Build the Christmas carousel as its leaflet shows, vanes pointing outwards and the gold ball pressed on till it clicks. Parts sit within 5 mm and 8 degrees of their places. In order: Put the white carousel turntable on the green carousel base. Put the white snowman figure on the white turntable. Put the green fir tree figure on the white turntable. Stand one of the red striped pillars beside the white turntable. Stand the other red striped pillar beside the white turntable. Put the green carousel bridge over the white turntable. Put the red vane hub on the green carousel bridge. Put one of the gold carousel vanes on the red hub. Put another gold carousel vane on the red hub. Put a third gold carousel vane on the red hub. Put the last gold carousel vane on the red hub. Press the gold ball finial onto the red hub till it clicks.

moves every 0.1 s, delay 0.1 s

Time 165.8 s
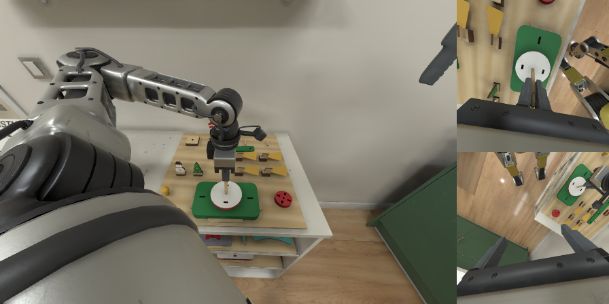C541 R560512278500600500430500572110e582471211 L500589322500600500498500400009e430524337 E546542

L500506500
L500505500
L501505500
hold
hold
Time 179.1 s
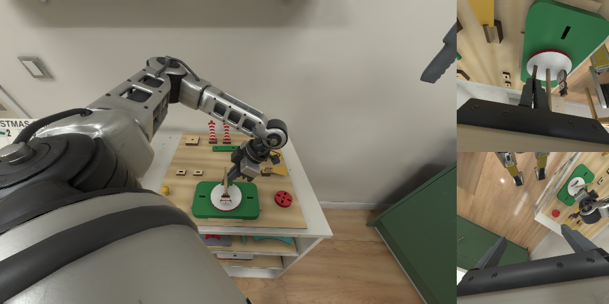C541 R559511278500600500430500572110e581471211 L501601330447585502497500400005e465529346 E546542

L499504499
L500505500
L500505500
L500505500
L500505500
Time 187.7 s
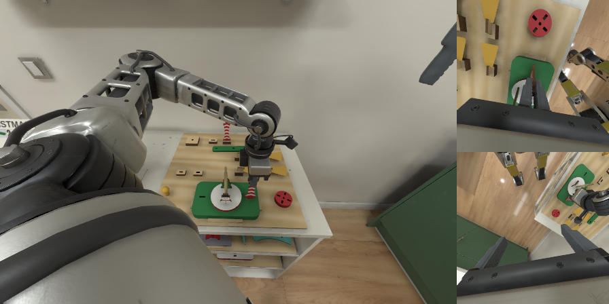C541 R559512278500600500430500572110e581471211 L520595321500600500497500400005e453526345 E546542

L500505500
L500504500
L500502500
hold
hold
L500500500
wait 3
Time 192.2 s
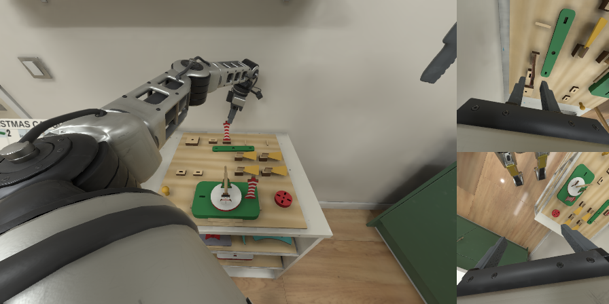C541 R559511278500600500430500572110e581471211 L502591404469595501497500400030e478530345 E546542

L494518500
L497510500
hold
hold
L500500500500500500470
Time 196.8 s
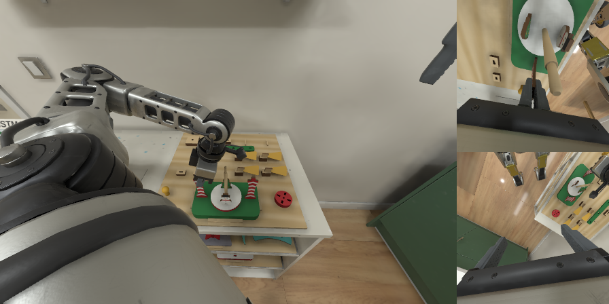C541 R560512278500600500430500572110e581471211 L479597322469595501498500400005e427531335 E546542

L500501500500500500518
hold
hold
hold
hold
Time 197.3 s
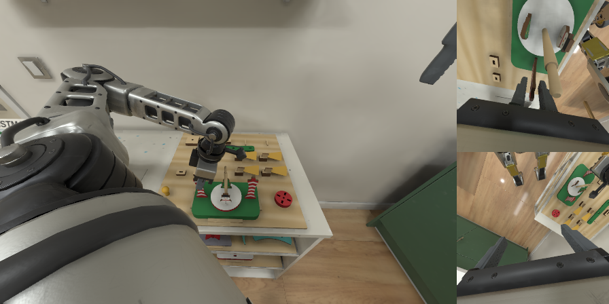C541 R560512278500600500430500572110e581471211 L479597322469595501498500400023e427531335 E546542

L503491500e502495500
L507479500e504492503
L509474500e505490503
L508476500
L511486515500500499500
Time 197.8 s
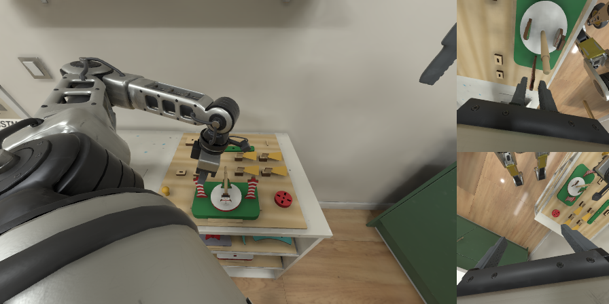C541 R560511278500600500430500572110e582471211 L482589322469595501498501400023e429528336 E546542

L516500535500500497529
L519511547499499495500
L518516551500499494500
L518519552501499493500
L518521552501499492500
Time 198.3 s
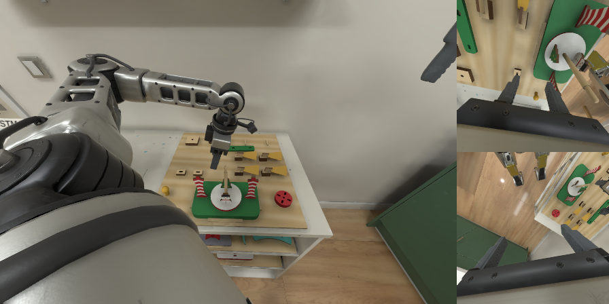C541 R559511278500600500430500572110e581471211 L491591343476597500499500400052e432527338 E546542

L518521552501499492500
L517521551500499492500e517500507
L517522551500499492500
L517522551501499492500
L517522549501499493500
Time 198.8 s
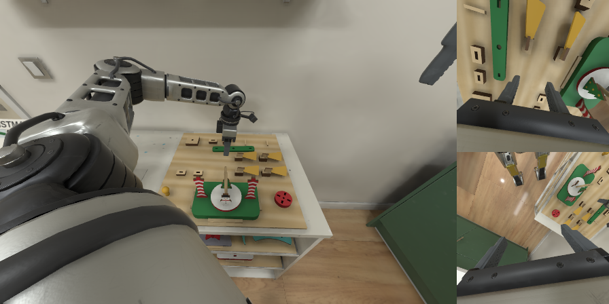C541 R559512278500600500430500572110e582471211 L500603370490599499501499400052e440529342 E546542

L516521547501499493500
L514519540501499494500
L511515532501500496500
L507510520501500498500
hold
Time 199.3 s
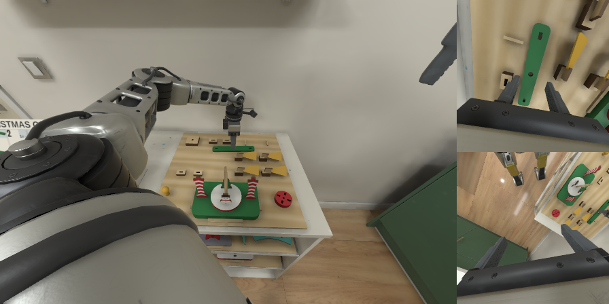C541 R560512278500600500430500572110e582471211 L507612391499600499503499400052e455534345 E546542

hold
hold
L500509500
L500517499500501499500
L500520499
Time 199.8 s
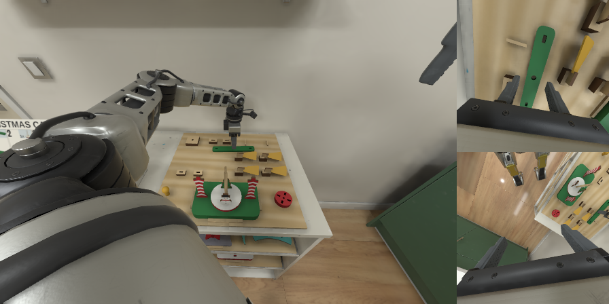C541 R560512278500600500430500572110e582471211 L507615392500600500503500400052e457535345 E546542

L500517500
L500512500
L500506500
hold
L500501499
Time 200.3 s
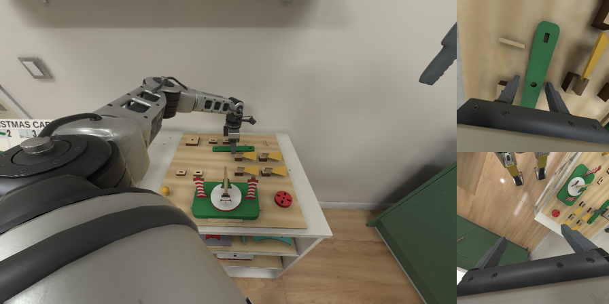C541 R560512278500600500430500572110e582471211 L507621391501600500502500400052e459539345 E546542

L500501500500500500460
L500500500500500500460
L500500500500500500467
hold
L500498500
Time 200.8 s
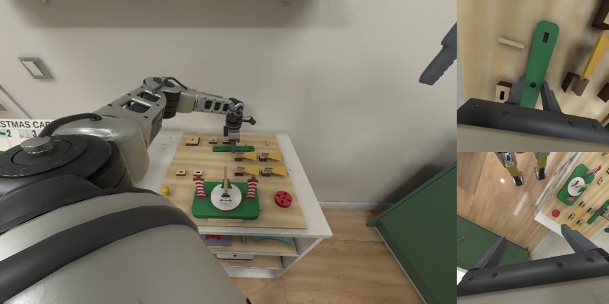C541 R560512278500600500430500572110e582471211 L507622391501600500502500400033e459539345 E546542

L500489500
L500479498
L498471486
L496466472e471480497
L495465462500501500500e468481493
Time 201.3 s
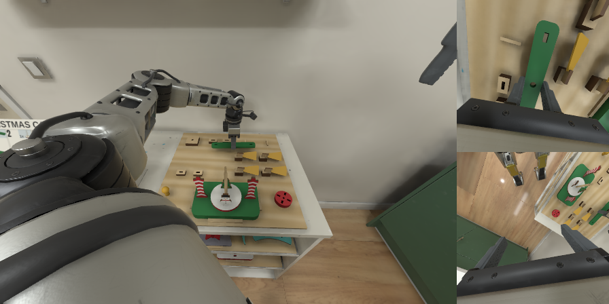C541 R560512278500600500430500572110e581471211 L507612387501600500502500400033e454535345 E546542

L495466457e469485492
L495467454
L495468453499501501500
L494468452
L494469452499501500500
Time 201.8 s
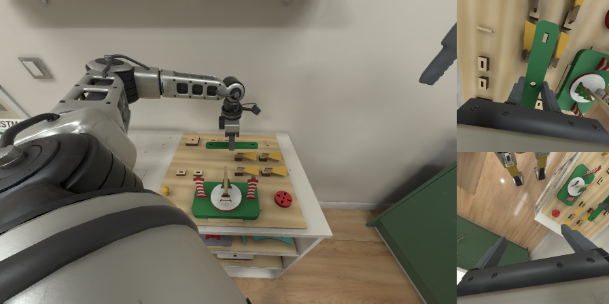C541 R560512278500600500430500572110e582471211 L504594364500600501500501400033e438528341 E546542

L494470452500501500500
L494472451
L495473450499501501500
L495475450
L495479452499501500500
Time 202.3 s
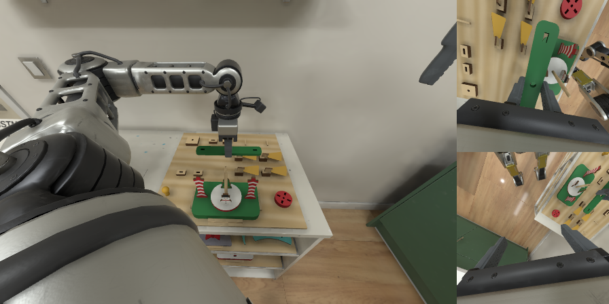C541 R560512278500600500430500572110e582471211 L501579338500600501499501400033e429526336 E546542

L495486457
L496495471
L498503484
L500504493
L500502498
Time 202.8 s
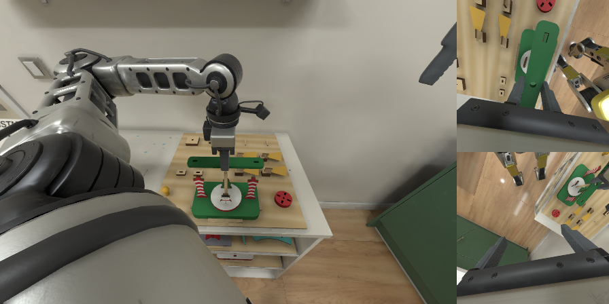C541 R559512278500600500430500572110e582471211 L499575322501600501498501400033e429525336 E546542

hold
hold
L501503500499500501500
L501506500
L501514500499501501500
L500522500e500501500
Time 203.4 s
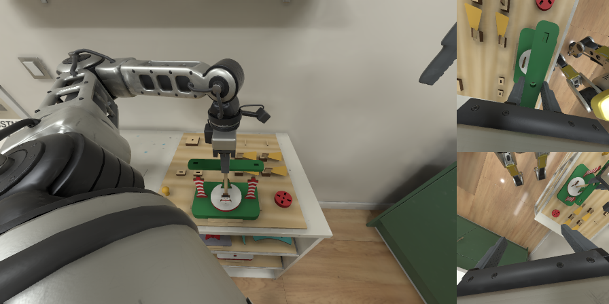C541 R559512278500600500430500572110e581471211 L500577322500600500498500400033e429526336 E546542

L499525500500500500500
L500521500
L500513500
hold
hold
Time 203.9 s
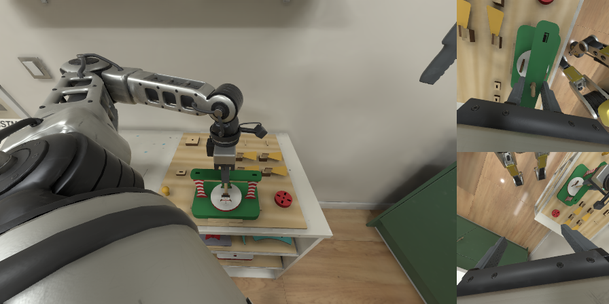C541 R560512278500600500430500572110e581471211 L500587322499600499497499400033e430527337 E546542

hold
L500500500
L500502501
L499503500
L499504500
L500504500
L501504500
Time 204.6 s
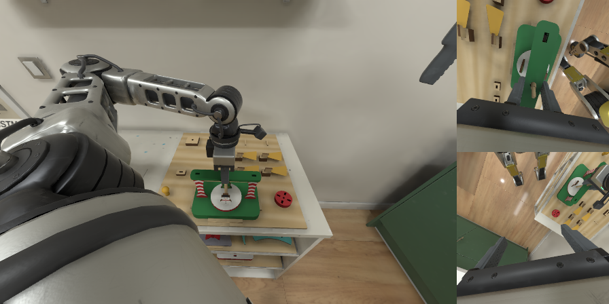C541 R560512278500600500430500572110e582471211 L499588322499600499497499400033e429527337 E546542

L501504500
L500505500
L500505500
L499504500
L500503500
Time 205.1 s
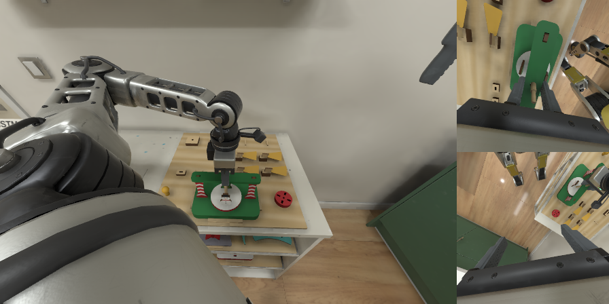C541 R559512278500600500430500572110e581471211 L500591322499600499498499400033e430528337 E546542

hold
hold
L499501500500500501515
hold
L500501500
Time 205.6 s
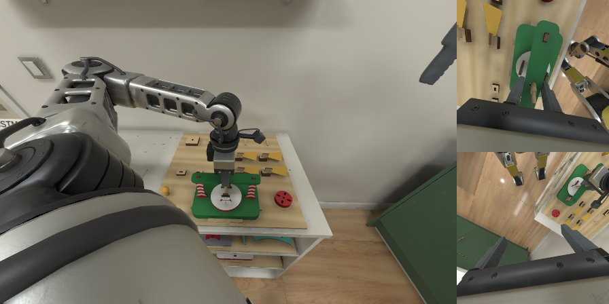C541 R559512278500600500430500572110e581471211 L499591322500600499498499400047e429528337 E546542

hold
L500498500
L500488500
L502479500
L512485500500504500500
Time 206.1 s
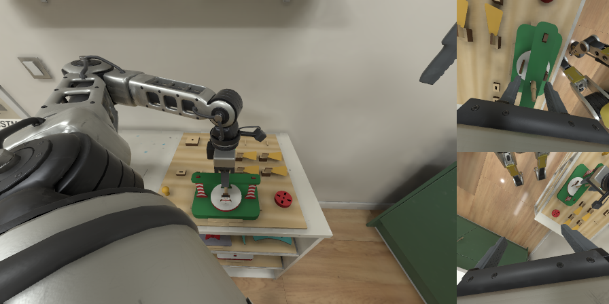C541 R560512278500600500430500572110e582471211 L500588322499600499498499400048e430528337 E546542

L525498501500507500500
L536510501500510500500
L542517502500512500528
L546523501500514500500e554497513
L549526501500515499500
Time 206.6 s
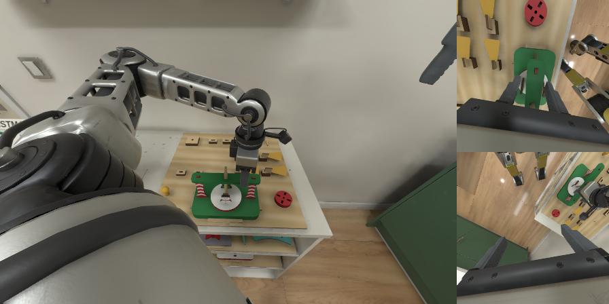C541 R559512278500600500430500572110e581471211 L516591323499600499481499402065e446525343 E546542

L549528501500515499500
L548529501500514499500
L545528501500513499500
L541526501500512499500
L533523501500510499500
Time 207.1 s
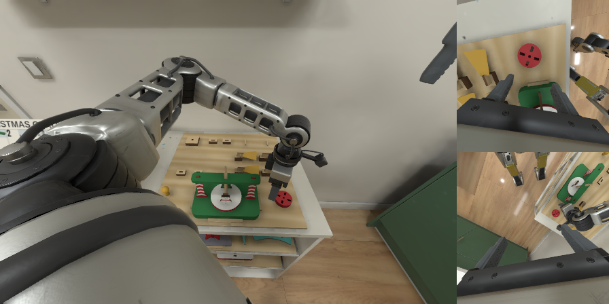C541 R559511278500600500430500572110e581471211 L541605323499600499457499410076e474529345 E546542

L524519501501507499500
L513511501
hold
L500500500
hold
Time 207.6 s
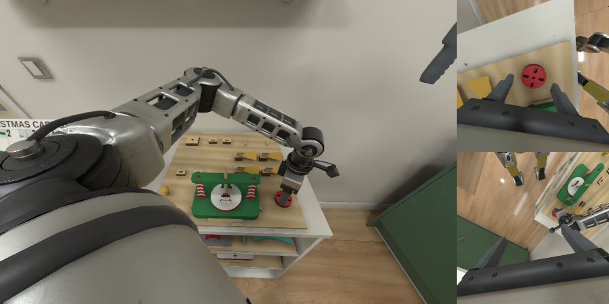C541 R559511278500600500430500572110e581471211 L550612323499600500449500414076e485533343 E546542

L500501500
L500508499
L499516499
L499520499
L499519500
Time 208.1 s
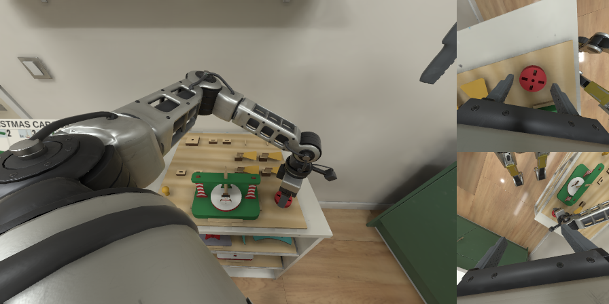C541 R560511278500600500430500572110e581471211 L550616323500600500449500414076e485535343 E546542

L500513500
L500506500
L500502500
hold
hold
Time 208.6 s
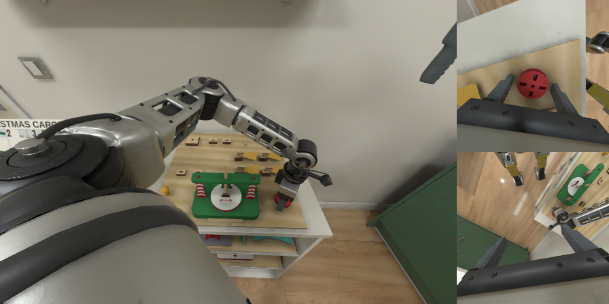C541 R560511278500600500430500572110e581471211 L549621323500600500449500414076e486538343 E546542

L500500500499500499460
L500500500499500500460
L500500500500500500460
L501500500500500500490
L500497500500500500490
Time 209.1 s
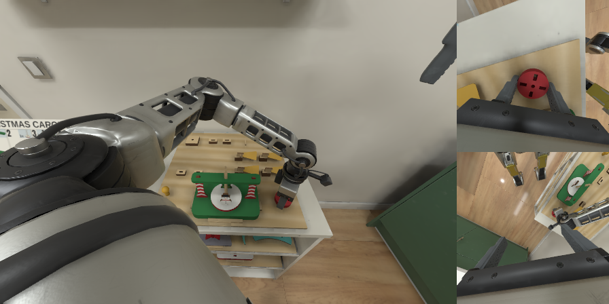C541 R560511278500600500430500572110e581471211 L549621323500600500449500414057e486538343 E546542

L500486500500500500490
L499473500
L494462500500497500500e490477504
L487456500500494500500
L480452500500491500500
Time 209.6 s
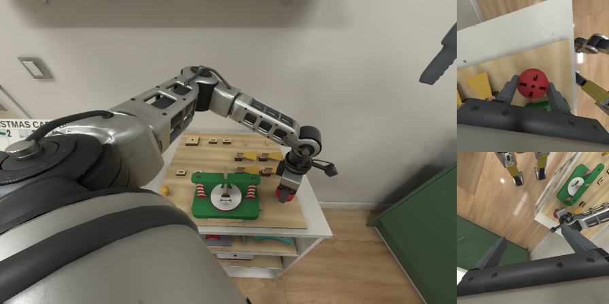C541 R559512278500600500430500572110e581471211 L548609323500600500452500412057e483533344 E546542

L475452499500489500500
L470453499500488501500
L466456499499487501500
L460461499499486501500
L454467500500487501500
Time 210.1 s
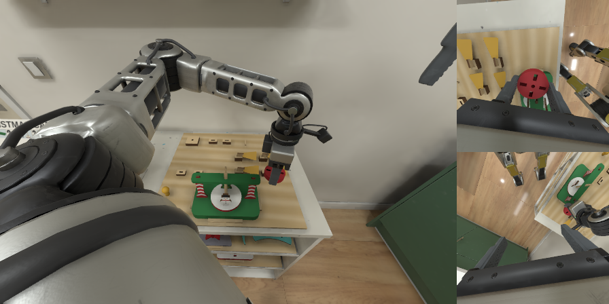C541 R560512278500600500430500572110e582471211 L532584322501600500472500404057e466522345 E546542

R500500500 L451474500500487501500
L449481499500488501500
L450489499500489501500
L454497500500491501500
L468503500499494501500
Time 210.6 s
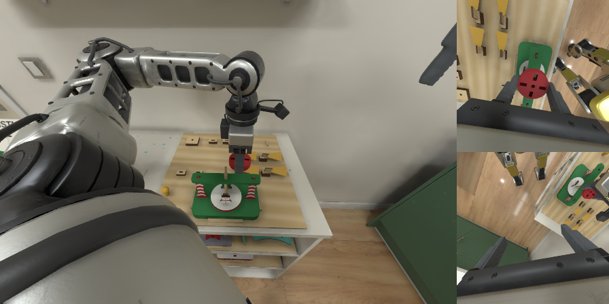C541 R560512278500600500430500572110e582471211 L507573322501600500493500400057e439521340 E546542

L483506500
L493505500
hold
hold
hold
hold
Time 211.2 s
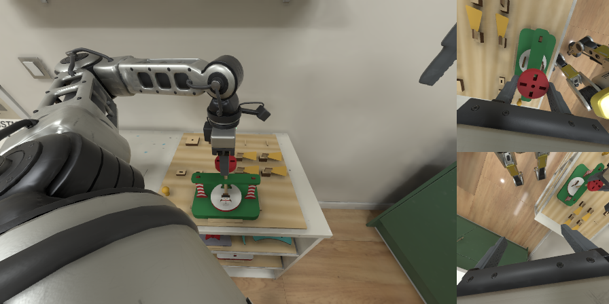C541 R560512278500600500430500572110e582471211 L500575322500600499497499400057e429525336 E546542

L500502501500499500500
L500504501501499500500
L500505500
L500505499
L500505500
L500505500
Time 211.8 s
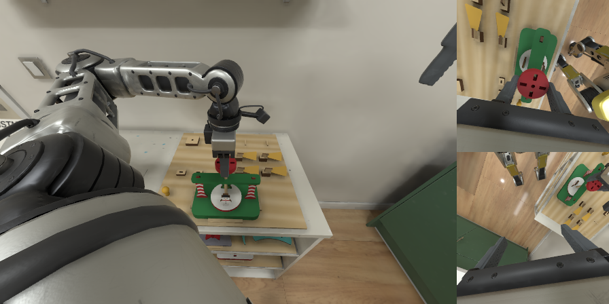C541 R560512278500600500430500572110e582471211 L500577322500600500498500400057e429526336 E546542

L500506500
L500506500
L500505500
L500504500
L500505500
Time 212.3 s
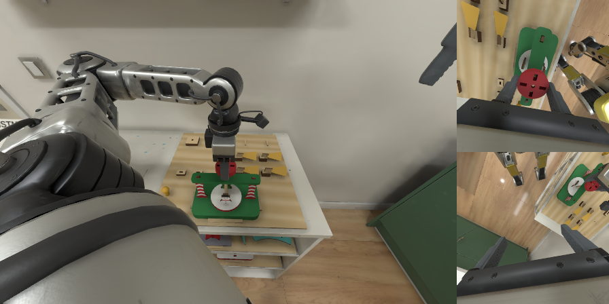C541 R560512278500600500430500572110e582471211 L500580322500600500498500400057e429526336 E546542

L500505500
L500505500
L500505500
hold
hold
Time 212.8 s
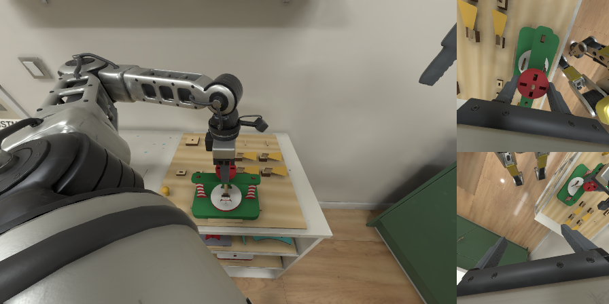C541 R560512278500600500430500572110e582471211 L500583322500600500498500400057e429527336 E546542

hold
L499501500500500500517
hold
L500501500
hold
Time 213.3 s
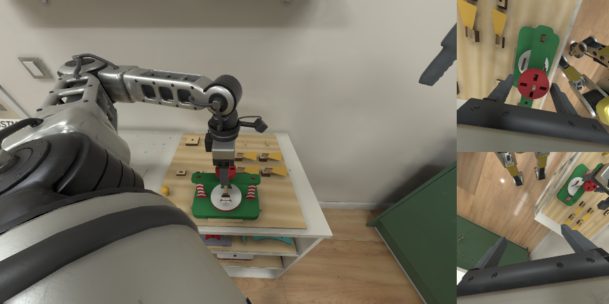C541 R560512278500600500430500572110e582471211 L499583322500600500498500400074e429527336 E546542

L500496500
L500488500
L500483500
L500483500
L512488506499498500500e511490505
L532496516497495500500e528486513
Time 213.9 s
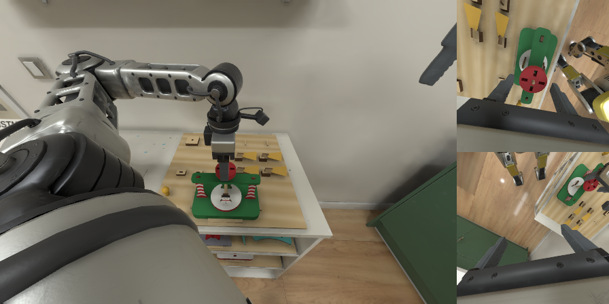C541 R560512278500600500430500572110e582471211 L499577322500600500498500400074e429526336 E546542

L540509525496494500460e536491515
L534525532497495501460e531500512
L521536535499497501465e522507508
L510542536501501502500e517511506
L503544535502503503500e511510504
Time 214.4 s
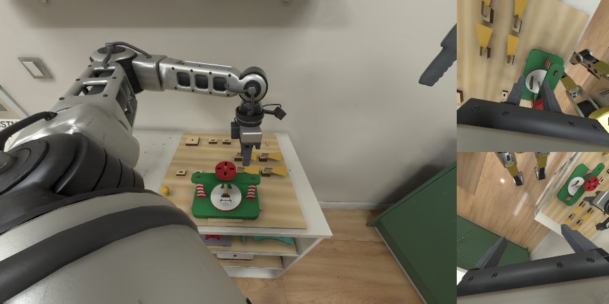C541 R560512278500600500430500572110e582471211 L515584335499600495506495400034e444523342 E546542

Re500501500 L499545533503504503500
L496539529503505502500
L494532522503505502500
L494523514502503502500
L498510506
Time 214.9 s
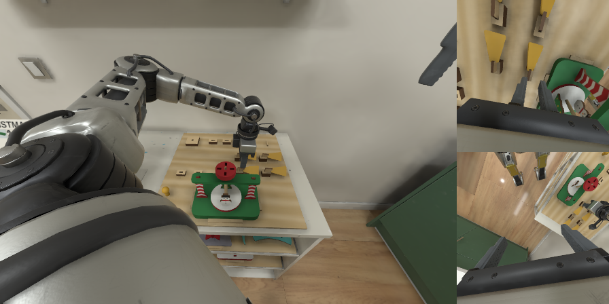C541 R560512278500600500430500572110e582471211 L514606351493600499499499400024e450528344 E546542

hold
hold
hold
L499513500
L498524500
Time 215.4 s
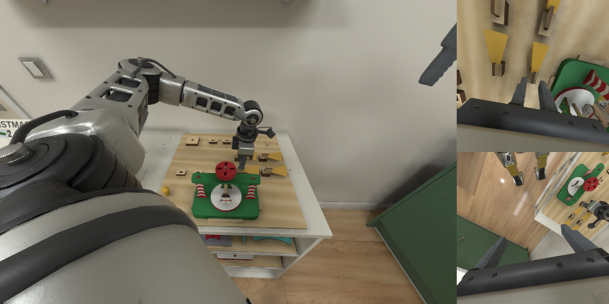C541 R560512278500600500430500572110e582471211 L514608353493600500498500400024e450529344 E546542

L497521500
L499509500
L500502499
hold
hold
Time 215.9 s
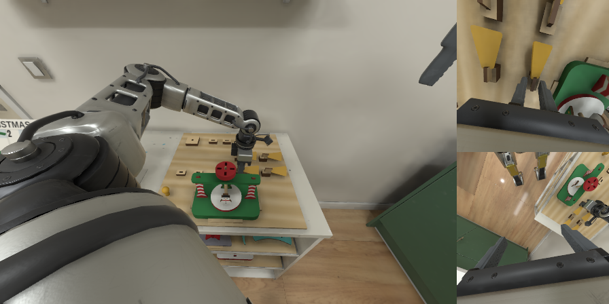C541 R560512278500600500430500572110e582471211 L513616353493600500498500400024e452532345 E546542

L500500500500500500476
hold
hold
hold
L500498500
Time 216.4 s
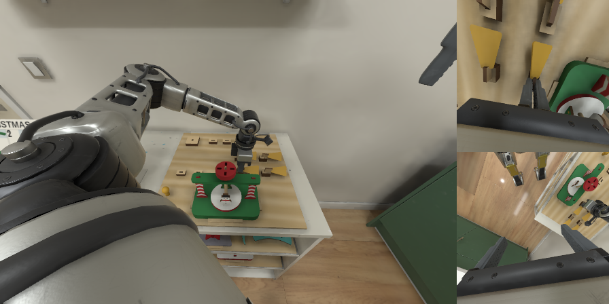C541 R560512278500600500430500572110e582471211 L513616353493600500498500400005e452532345 E546542

L500486500
L500472499
L498461493500500499500
L497455486
L496452479500500499500
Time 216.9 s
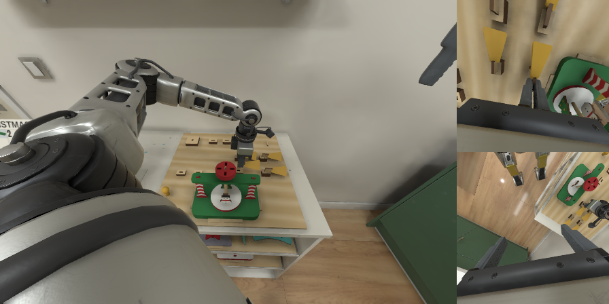C541 R560512278500600500430500572110e582471211 L513605351494600500498500400005e448529344 E546542

L495451475500500499500
L494452472500500498500
L493454470500500498500
L492460468499500498500
L491468467
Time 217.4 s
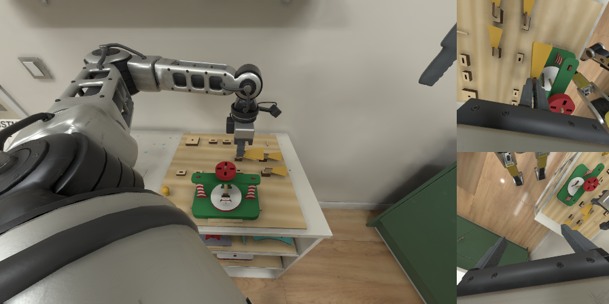C541 R560512278500600500430500572110e582471211 L510580338497600502498502400005e440523341 E546542

L491482468499500499500
L491494471499500499500
L494504479499500499500
L497508489
L498507496
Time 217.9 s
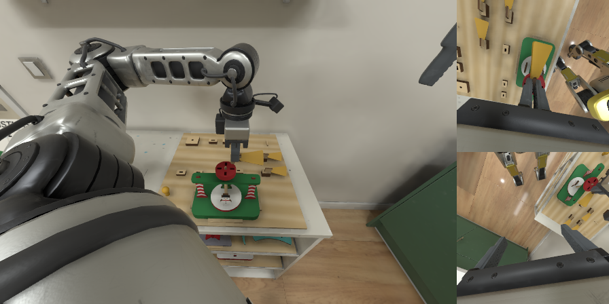C541 R560512278500600500430500572110e582471211 L506571323500600501498501400005e436522339 E546542

L500503499
hold
hold
L500500500
L500502500499500500500
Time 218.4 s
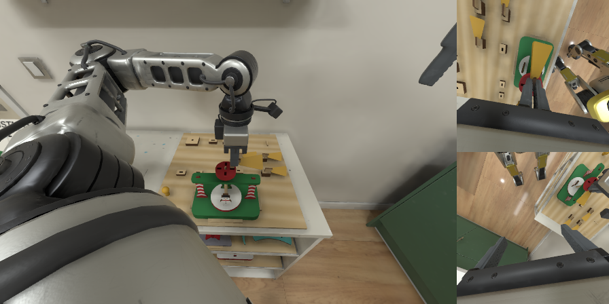C541 R560512278500600500430500572110e582471211 L505573322500600500498500400005e436522339 E546542

L500504500
L500505500e500497499
L500505500500499500500
L500504500
L500505500
